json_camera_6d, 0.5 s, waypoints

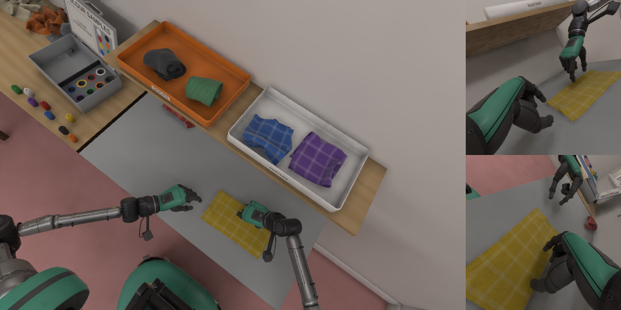R 65 238 927, 2 29 96, -90 -41 14, 44, tips 15 6 124, 15 87 125, 6 44 74, -10 41 66, -21 39 59. L -140 179 908, 52 30 80, -75 62 25, 18, tips 15 -24 125, 15 -70 126, 6 -43 74, -10 -40 66, -21 -39 59. Base. Camera 978, 11 -39 -91
{"right": {"position": [0.065, 0.238, 0.927], "rotation": [-0.437, 0.864, -0.251, -0.899, -0.412, 0.145], "gripper": 0.044, "thumb": [0.015, 0.006, 0.124], "index": [0.015, 0.087, 0.125], "middle": [0.006, 0.044, 0.074], "ring": [-0.010, 0.041, 0.066], "little": [-0.021, 0.039, 0.059]}, "left": {"position": [-0.140, 0.179, 0.908], "rotation": [0.416, 0.726, -0.548, -0.745, 0.617, 0.252], "gripper": 0.018, "thumb": [0.015, -0.024, 0.125], "index": [0.015, -0.070, 0.126], "middle": [0.006, -0.043, 0.074], "ring": [-0.010, -0.040, 0.066], "little": [-0.021, -0.039, 0.059]}, "base": [0.000, 0.000, 0.000]}

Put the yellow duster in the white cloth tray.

{"right": {"position": [0.046, 0.220, 0.951], "rotation": [-0.499, 0.776, -0.386, -0.862, -0.492, 0.126], "gripper": 0.044, "thumb": [0.015, 0.007, 0.124], "index": [0.015, 0.087, 0.125], "middle": [0.006, 0.044, 0.074], "ring": [-0.010, 0.041, 0.066], "little": [-0.021, 0.040, 0.059]}, "left": {"position": [-0.140, 0.179, 0.908], "rotation": [0.415, 0.726, -0.548, -0.745, 0.617, 0.252], "gripper": 0.018, "thumb": [0.015, -0.024, 0.124], "index": [0.015, -0.070, 0.126], "middle": [0.006, -0.044, 0.074], "ring": [-0.010, -0.041, 0.066], "little": [-0.021, -0.039, 0.059]}, "base": [0.000, 0.000, 0.000]}
